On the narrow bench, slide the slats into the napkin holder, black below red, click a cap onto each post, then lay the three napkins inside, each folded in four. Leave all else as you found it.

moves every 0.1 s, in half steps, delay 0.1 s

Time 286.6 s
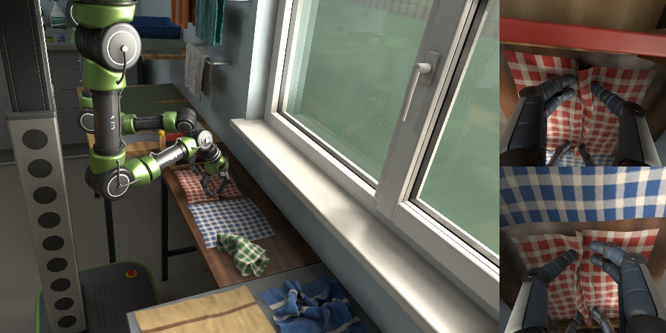C528 R487698565500600500409501458017t500483645i512518646m488517646e415648492 L470698604500600500591500542021t500520645i512482646m488482646e368648598

R496504498t500504500i500496500m500496500 Lt500496500i500504500m500504500
Rt500504501i500496501m500496501 L497504500500500500500t500496500i500504500m500504500
Rt500504501i500496501m500496501 Lt500496500i500504500m500504500
Rt500504500i500496500m500496500 L497506500t500496500m500504500
R499506498t500505500i500495500m500495500 Lt500496500i500504500m500504500
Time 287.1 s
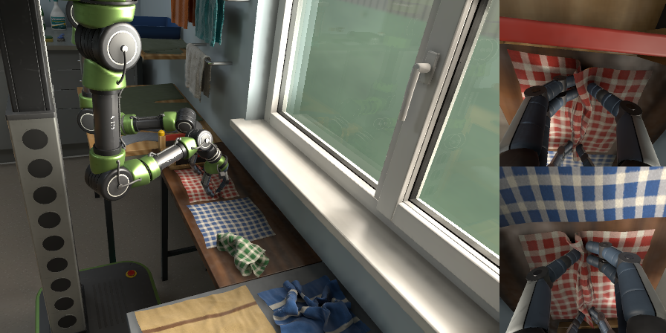C528 R487698565500600500409501458006t500489646i512512647m488512647e415648492 L470698604500600500591500542010t500515645i512488646m488488646e368648598

Rt500505500i500495500m500494500 L496504498t500496500m500504500
Rt500505500i500495500 Lt500496500i500504500m500504500
Rt500500499i500495500m500494500 Lt500496500i500504500m500504500
R498506497t500500499i500494499m500499499 L497506500t500495500m500504500
Ri500494499 Lt500495500i500504500m500504500
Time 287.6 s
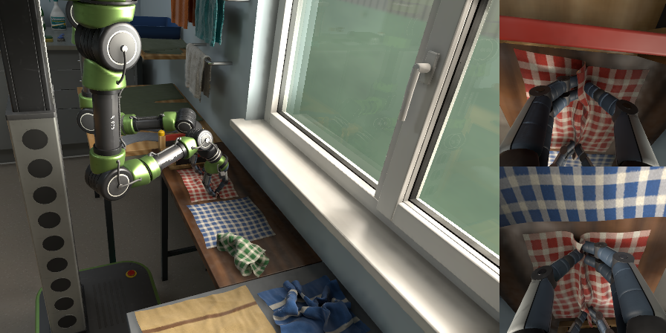C528 R487697565501600500409501458000t500492646i512507647m488508647e415648492 L470698604500600500591500542001t500510645i512492646m488492646e368648598

R499504498t500506498i500496498m500495498 L497506500t500494500i500505500m500505500
R499504498t500518491i500487493m500485493 Lt500499500m500506500
Rt500528483i500479488m500477488 L497506500t500500499i500501499m500507499
Rt500531480i500476486m500475486 L497506500t500485493i500511495m500511495
R499506498t500530480 Lt500473485i500520490m500519489
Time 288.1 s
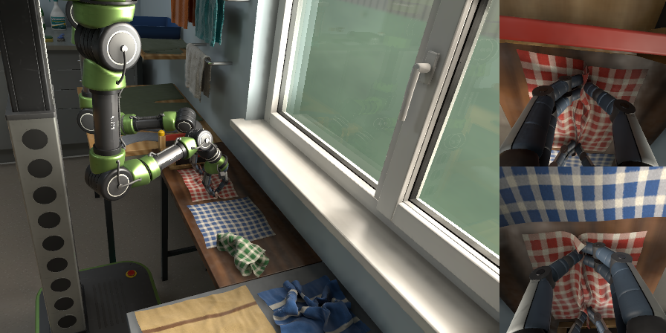C528 R487698565500600500409500458000t500492645i512505646m488506646e415648492 L470697604500600500591500542000t500511647i512493648m488495648e368648598

Lt500466478i500526486m500524485
Li500523486
Li500523487
hold
hold
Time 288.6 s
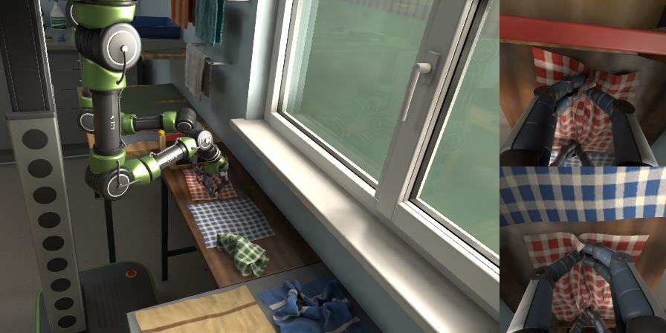C528 R487698565500600500409500458000t500493645i512504646m488506646e415648492 L470698604500600500591500542000t500507645i512497646m488496646e368648598

hold
L498504501
hold
L498506501
hold
hold
L496504501t500469480
hold
hold
hold
hold
L498506501
hold
hold
L497504500
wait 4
R499500498 L497500502
R499490498e499486498 L497490502e497486500
R499474498e499468498 L498474501e497468500
R498452497e499452498 L497452500e500452500
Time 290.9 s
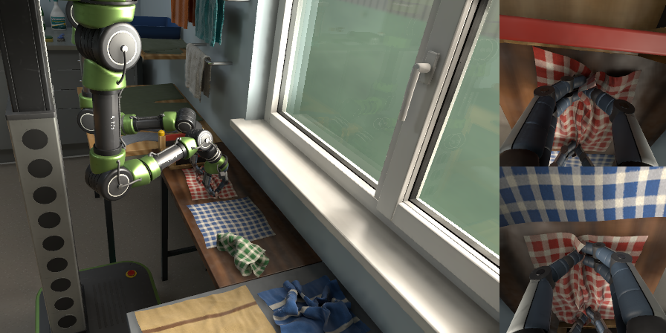C528 R487698565500600500409500458000t500493645i512504646m488505646e415648492 L470698604500600500591500542000t500507645i512497646m488496646e368648598

R498434497e500444500 L497434500e500444500
R498430497e500442500 L497430500e500442500
R499432498e501442502 L497432500e500442500
R500440500e501442502 L499440498e500442500
R500442500e500442500 L500442500e500442500
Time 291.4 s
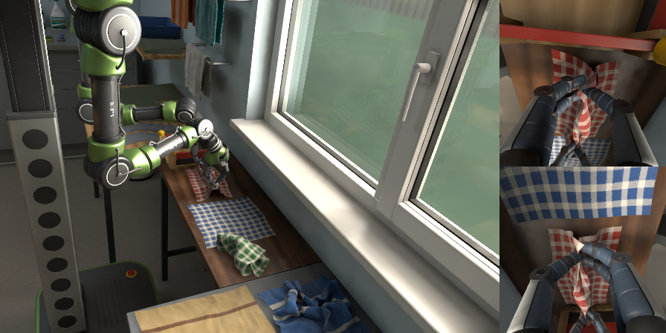C528 R487686565500600500409500458000t500493644i512504646m488505646e415638492 L470686604500600500591500542000t500506645i512497646m488496646e368638598

R499444498e500442500 L500444500e500442500
R497444500e500442500 L498444501e500442500
R497444500e500442500 L497444500e500442500
R497452500e500442500 L497452500e500442500
R499466498e500454500 L497466500e500454500
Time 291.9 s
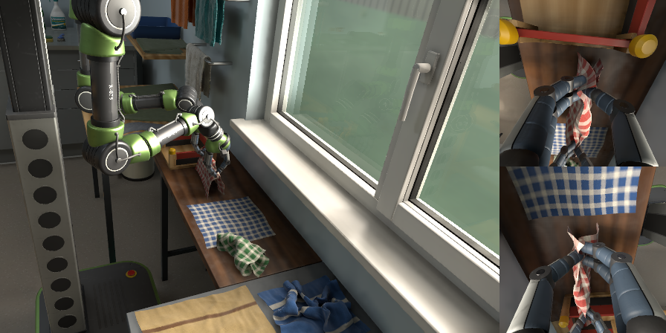C528 R487675565500600500409500458000t500493644i512504646m488505646e415626492 L470675604500600500591500542000t500506645i512497646m488496646e368627598

R499482498
hold
hold
hold
hold
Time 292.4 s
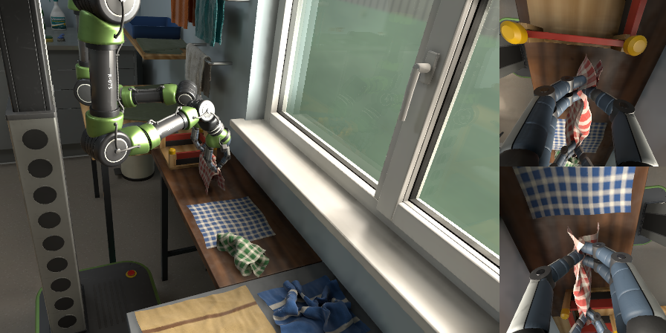C528 R487671565500600500409500458000t500493644i512504646m488505646e415621492 L470671604500600500591500542000t500506645i512497646m488496646e368621598

hold
hold
hold
hold
hold
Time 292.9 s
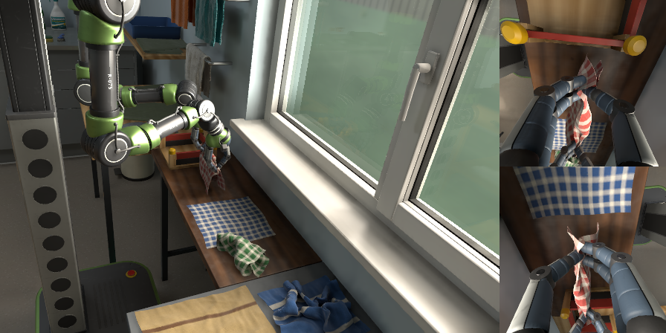C528 R487671565500600500409500458000t500493644i512504646m488505646e415621492 L470671604500600500591500542000t500506645i512497646m488496646e368621598

hold
hold
R507500502 L507498502
R518500507 L518500507
R532502513 L532502513
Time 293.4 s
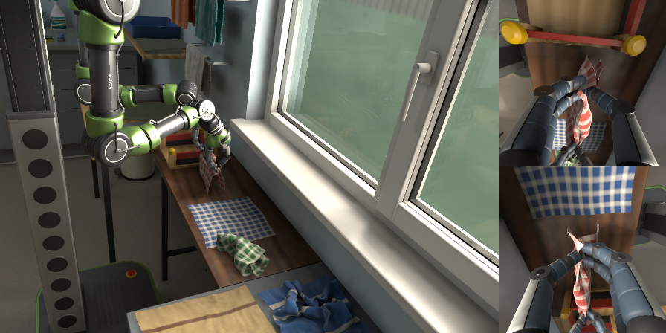C528 R488671565500600500409500458000t500493644i512504646m488505646e415621492 L471671604500600500591500542000t500506645i512497646m488496646e368621598

R545504516 L544504519
R552508519 L551508522
R553510520 L554510522
R552516519 L553516520
R546522518502500499500 L546522518
